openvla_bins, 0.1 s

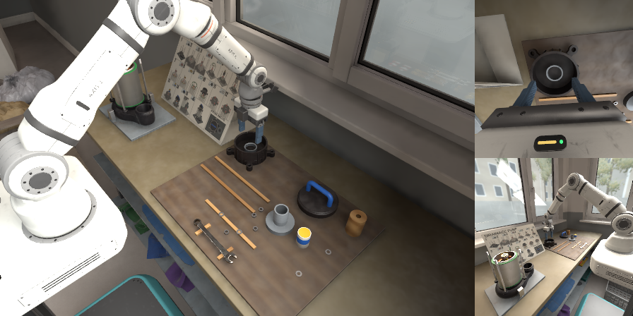R 42 -81 1120, 0 72 69, 65 53 -56, 72. Base. Camera 809, -1 -73 -68

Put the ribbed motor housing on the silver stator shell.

128 128 128 128 128 128 167 128 128 128
